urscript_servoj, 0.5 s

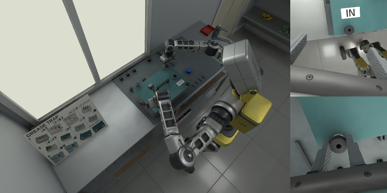R joints 90 7 -86 52 88 -93 -129, 566 -51 188, 0 0 -100, 11 99 0, 28. L joints -2 108 20 122 115 -76 12, 363 306 308, 24 -19 -95, -43 -90 7, 110. Torso joints 465. Base. Camera 90 721 1219, 34 -38 -86, -73 -68 1
servoj([1.5748, 0.1243, -1.5013, 0.9059, 1.5321, -1.6283, -2.2518]) # right
rq_move(191) # right
servoj([-0.0342, 1.8871, 0.3407, 2.1362, 2.0088, -1.3296, 0.2056]) # left
rq_move(0) # left
set_torso([0.465])
set_base([0.000, 0.000, 0.0000])

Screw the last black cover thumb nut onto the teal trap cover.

servoj([1.5621, 0.1181, -1.4770, 0.8969, 1.5072, -1.6374, -1.7769]) # right
rq_move(214) # right
servoj([-0.0362, 1.8880, 0.3413, 2.1346, 2.0094, -1.3288, 0.2044]) # left
set_base([0.000, 0.000, 0.0004])
